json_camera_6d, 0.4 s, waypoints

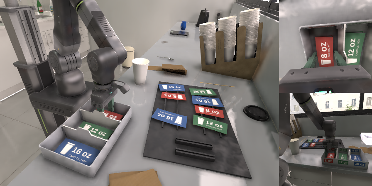R -131 83 637, -4 84 55, -35 50 -79, 59. Base. Camera 448, 4 -83 -55
{"arm": {"position": [-0.131, 0.083, 0.637], "rotation": [0.937, 0.224, -0.269, -0.348, 0.501, -0.792], "gripper": 0.059}, "base": [0.000, 0.000, 0.000]}

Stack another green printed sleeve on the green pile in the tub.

{"arm": {"position": [-0.121, 0.026, 0.599], "rotation": [0.961, 0.186, -0.205, -0.273, 0.519, -0.810], "gripper": 0.059}, "base": [0.000, 0.000, 0.000]}
